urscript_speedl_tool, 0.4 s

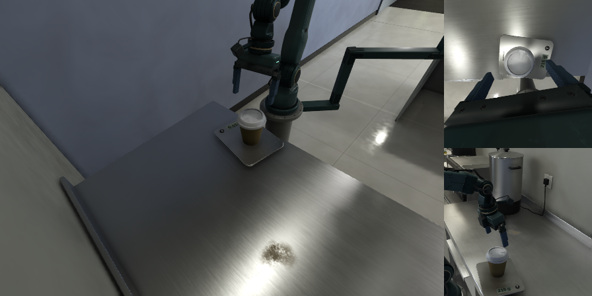R 64 382 573, -14 97 -19, -81 0 59, 110. Camera 589, -5 73 68, 100 7 0

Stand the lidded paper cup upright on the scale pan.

speedl(in_tool([0.001, 0.000, -0.003, 0.00, 0.00, 0.00]), a=5)
rq_move(0)
